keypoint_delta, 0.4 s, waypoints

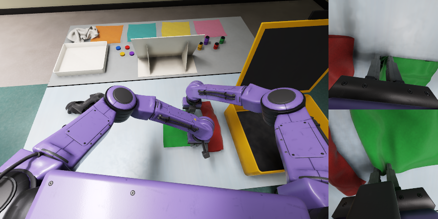R 145 747 410, 0 100 0, -100 0 0, 19. L 156 746 222, 0 100 0, -100 0 0, 19. Base. Head 6 60. Camera 772, 0 87 50, 100 0 0

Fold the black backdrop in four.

R506500500507501500493501501 L507500500493501500506500500 B500500500 E500499
